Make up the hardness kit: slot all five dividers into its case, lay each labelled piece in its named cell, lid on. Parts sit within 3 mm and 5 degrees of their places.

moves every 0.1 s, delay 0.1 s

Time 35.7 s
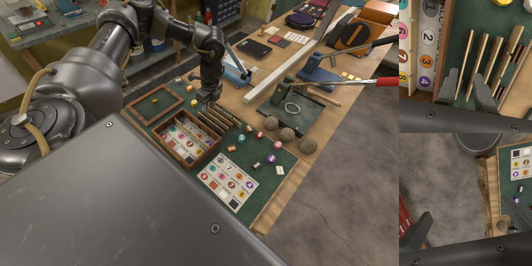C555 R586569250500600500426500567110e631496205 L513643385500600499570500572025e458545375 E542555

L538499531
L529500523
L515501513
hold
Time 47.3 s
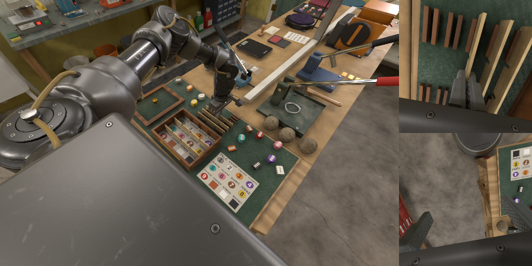C555 R586568250500600500426500567110e631496206 L525664390500600500430500428003e479557372 E542555

L500478499
L499462498500497500500
L496454493499491500500
L485460478499476500500
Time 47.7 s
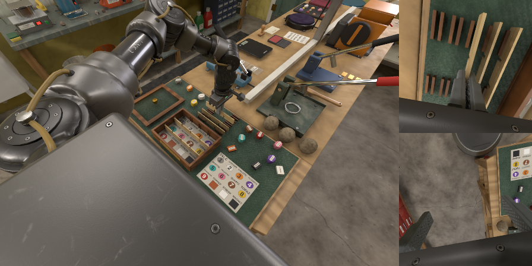C555 R586568250500600500426500567110e631496206 L525653389500600501432501426003e476551373 E542555

L475474463499461499500
L470489456499452499500
L469496455499448499500e464505502
L470501455499448499500e471506500
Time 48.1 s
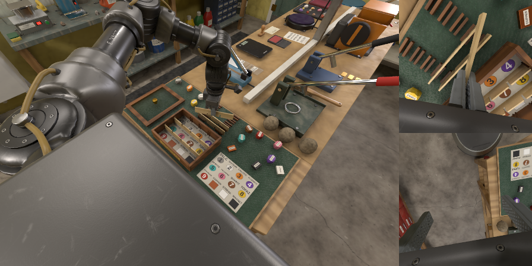C555 R587568250500600501426500567110e631496206 L515643375502600500481500402003e462546375 E542555

Re500499499 L470501454500447499500e474506500
L469501452500449499500e480508500
L469503453500453499500e486509499
L476509463500466499500e494509500
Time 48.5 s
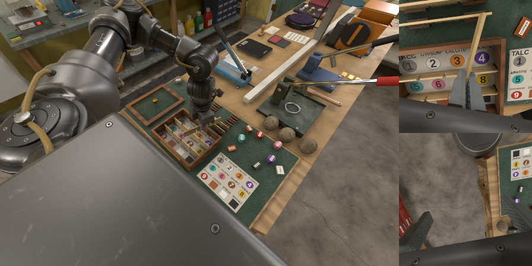C555 R586569250500600500426500567110e631496206 L502644356503600502551501414003e451548375 E542555

L484515477500480500500e499512501
L492512489499491500500
L498505497
hold
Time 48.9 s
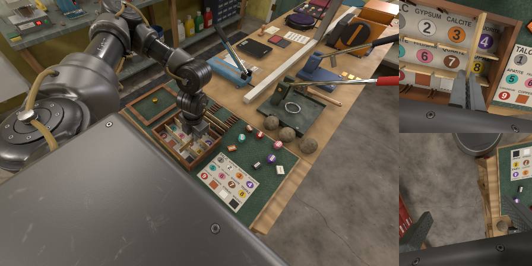C555 R586568250500600501426500567110e631496205 L497647347503600503572500430003e449552375 E542555

hold
hold
L500502500
L500505501
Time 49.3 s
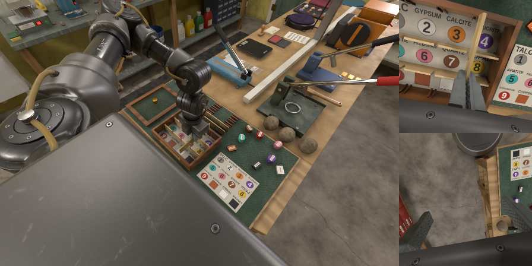C555 R587568250500600501426500567110e631496206 L497648347503600503571500430003e449552375 E542555

L500506501
L500506500
L499505499
L499504499
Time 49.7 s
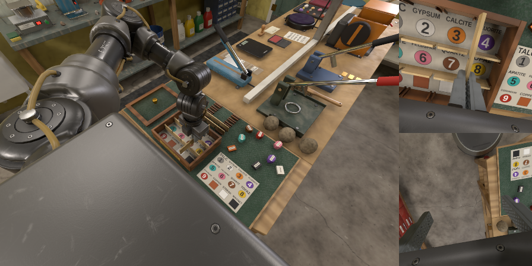C555 R586568250500600500426500567110e631496205 L497650347503600503571500430003e449554375 E542555

L499504499500500501500
L500506500499500502500
L500508500498500502500
L501509500498500502500
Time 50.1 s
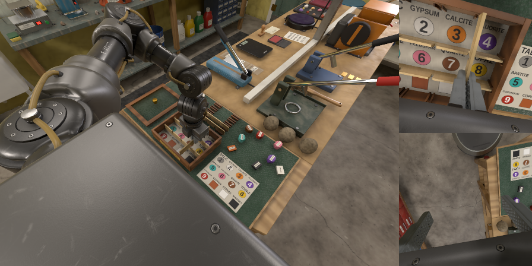C555 R586568250500600501426500567110e631496205 L497652347501600502571500430003e450555375 E542555

L500511500
L500514500
L500515500
L500514500
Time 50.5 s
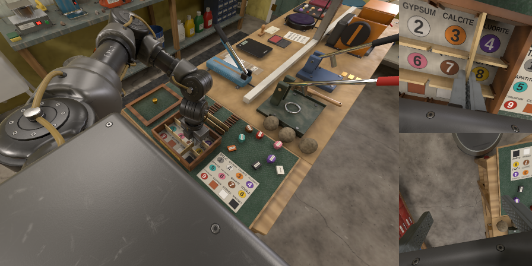C555 R586568250500600501426500567110e631496205 L497657347500600500571500430003e451558375 E542555

L500511501
L500507500
L500503500
hold
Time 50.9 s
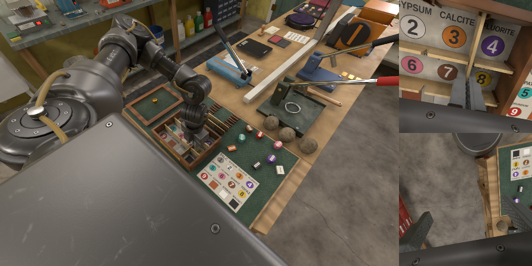C555 R586568250500600501426500567110e631496205 L497661347500600500571500430003e451562374 E542555

hold
L500501500500500500517
hold
hold
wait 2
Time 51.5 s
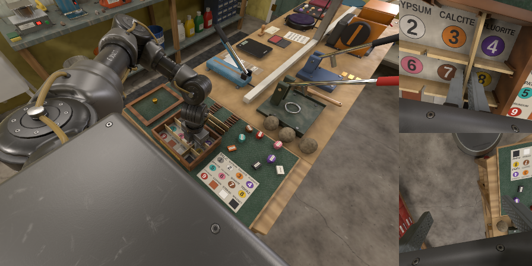C555 R586568250500600501426500567110e631496205 L497662347500600500571500430017e451562374 E542555

hold
L500491499
L500478499
L503463504500508500500e499473502
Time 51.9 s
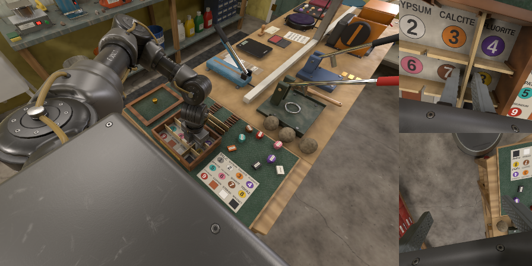C555 R586568250500600500426500567110e631496205 L497661347500600500571500430020e451561374 E542555

L507453512500524500500e498463502
L514459523500538500503
L522476535500548500500
L527492542500552501505
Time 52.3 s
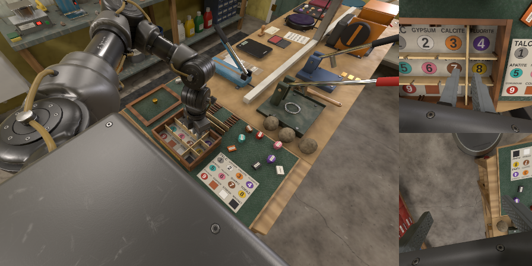C555 R587569250500600501426500567110e631496206 L500645352500600500548500412020e450549375 E542555

L529499545500554500500e520491500
L529501544500554500507
L529500546500554500500
L527499542500547500500
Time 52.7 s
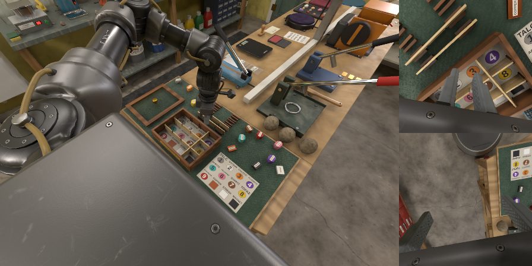C555 R586568250500600500426500567110e631496205 L511643369500600500477500403027e457545375 E542555

L522499535501535500500
L515500523501521499500
L507500511
L501500503500502500500
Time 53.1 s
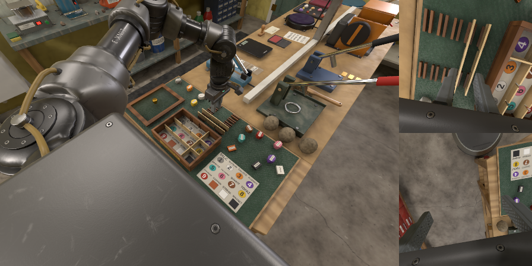C555 R586568250500600501426500567110e631496205 L520642384500600500432500427027e467544375 E542555

hold
hold
L499511499501500500497
L499522499
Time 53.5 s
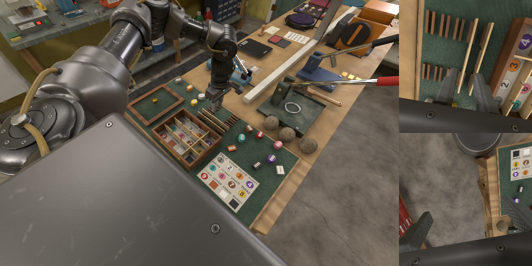C555 R587568250500600501426500567110e631496205 L520642385500600500430500428027e468544375 E542555

L498533499500500500493
L499535500
L499532499
L500524499
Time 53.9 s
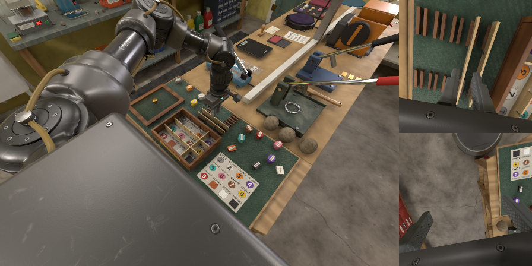C555 R586568250500600501426500567110e631496205 L520654384500600500430500428020e469551374 E542555

L500518499
L500515500
L499509500
hold
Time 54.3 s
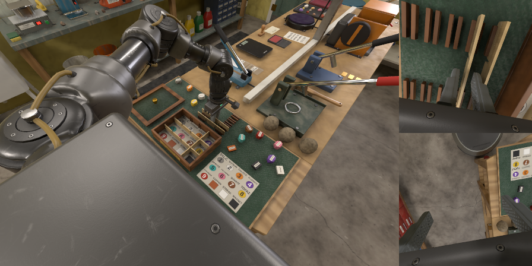C555 R586568250500600501426500567110e631496205 L520662384500600500430500428020e471557374 E542555

hold
L500500500500500500480
hold
hold
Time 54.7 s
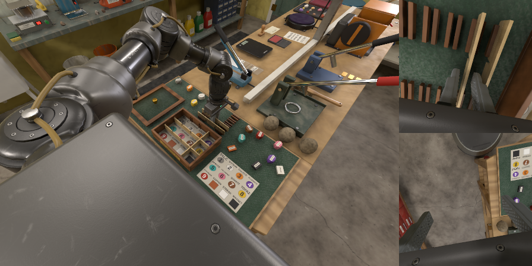C555 R587568250500600501426500567110e631496205 L520663384500600500430500428018e471558374 E542555

hold
hold
hold
L500490499
L500478499
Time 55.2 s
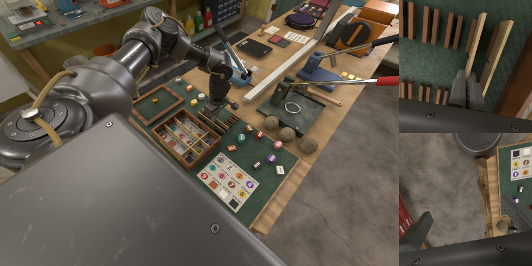C555 R586568250500600501426500567110e631496205 L520663384500600500430500428003e471558374 E542555

L499463499500497500500
L495455496500491500500e486470503
L484460486499476499500
L471473477499460499500
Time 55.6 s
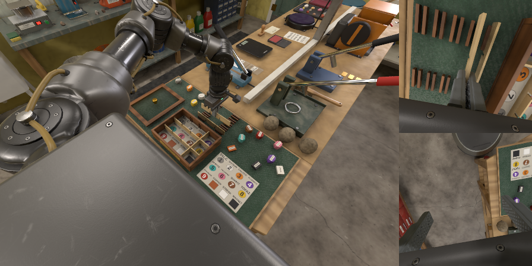C555 R586569250500600500426500567110e631496205 L519651383500600500434500425003e467549375 E542555

L464488472499451499500
L465496472499450499500
Re500501500 L465501472499449499500e464505498
L466500472500449499500e465504497
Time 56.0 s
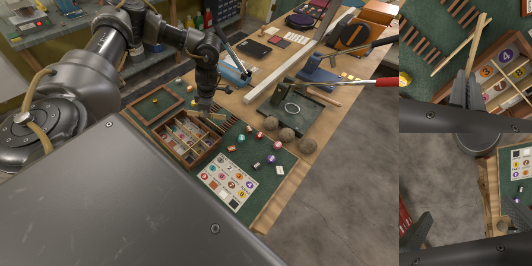C555 R587569250500600500426500567110e632496206 L506644373502600500490501400003e451548375 E542555

L464501470500449499500e465504496
L464503470500452499500e468505495
L470509476500465499500
L481514485500479500500
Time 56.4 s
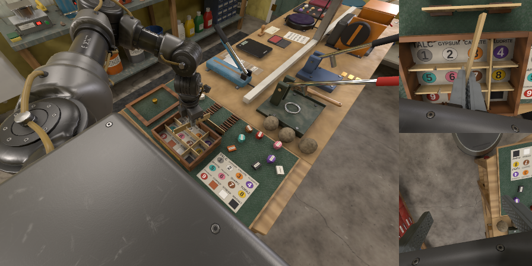C555 R586568250500600500426500567110e631496206 L492644362503600502557500418003e436549373 E542555

L491512493
L498505498
L500500499500500500500
hold
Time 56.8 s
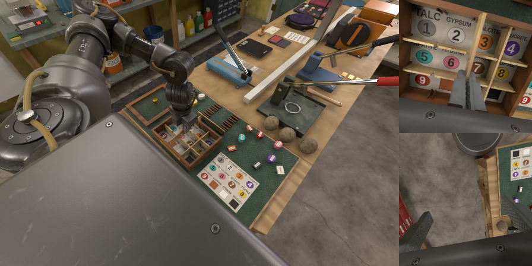C555 R587568250500600500426500567110e631496205 L487648357503600503571500430003e434552372 E542555

hold
L500500500
hold
L500503501
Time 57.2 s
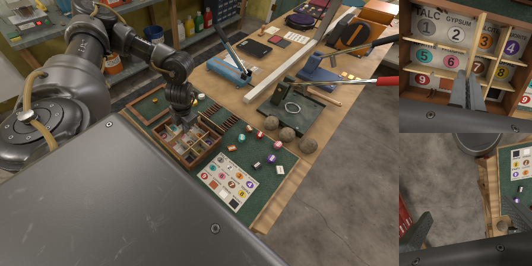C555 R587568250500600501426500567110e631496206 L487648357503600503571500430003e433552373 E542555

L499505501
L499506501
L500506500
L499505499
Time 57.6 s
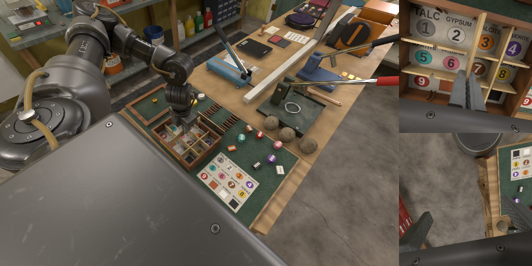C555 R586568250500600501426500567110e631496206 L486649358503600503571500430003e433553372 E542555

L499504499
L499504499499499501500
L500505499498499501500
L501507500498500502500
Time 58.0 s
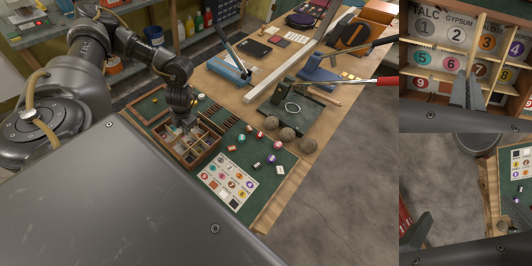C555 R586568250500600501426500567110e631496206 L486651357502600503572500430003e434554372 E542555

L501509501498500502500
L500512501
L500514500
L500515500
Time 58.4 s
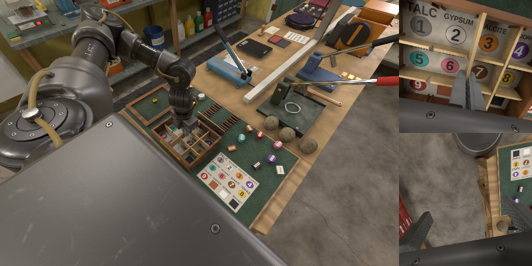C555 R586568250500600501426500567110e631496206 L486655358500600500572500430003e436556373 E542555

L500514500
L500511500
L500507500
L500504500
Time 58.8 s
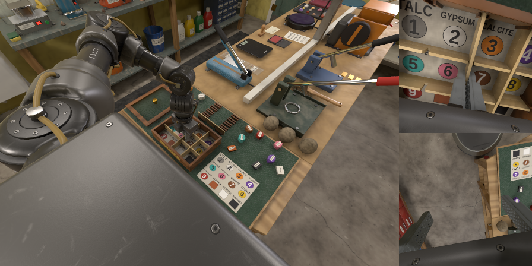C555 R586568250500600501426500567110e631496206 L486661358500600500572500430003e437560373 E542555

hold
hold
hold
L500501500500500500517
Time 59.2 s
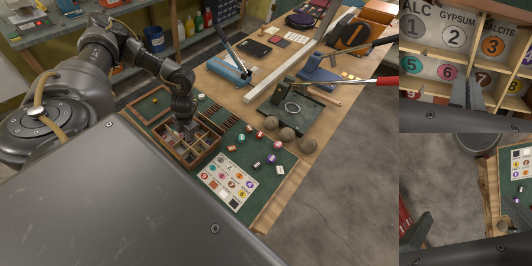C555 R586568250500600501426500567110e631496206 L486662358500600500572500430003e437560373 E542555

hold
hold
hold
L500492500
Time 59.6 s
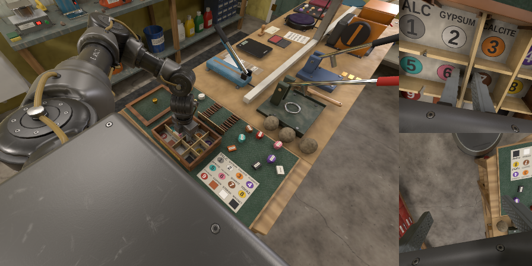C555 R586568250500600500426500567110e631496205 L486662358500600500572500430020e437560373 E542555

L500478500
L503464502500509500500
L507455505500525500500e499470502
L516459511500539500503
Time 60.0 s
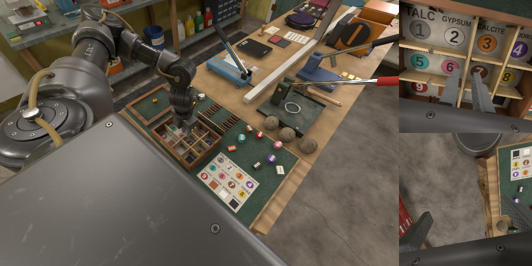C555 R587568250500600500426500567110e631496206 L487652358500600500565500424020e436556373 E542555

L526475519500547500500
L532490524500552501505
L534498526500553501500
L534500526500552500500e534493503
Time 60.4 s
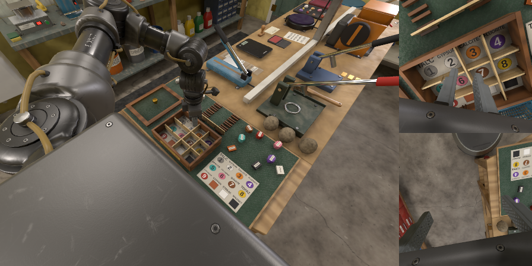C555 R586568250500600501426500567110e631496206 L498643366500600500504500400025e442548374 E542555

L535500526500551500500
L533499525500546499503
L529500521500536499500
L519500515501522500500
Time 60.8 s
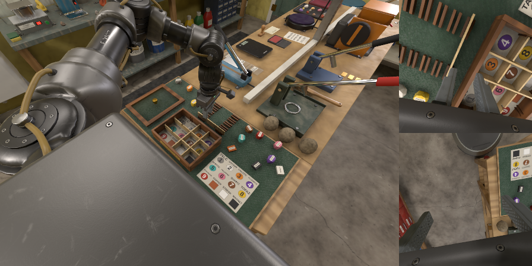C555 R586569250500600501426500567110e631496206 L511643377500600499441500420028e456546375 E542555

L509500507501510500500
hold
hold
hold
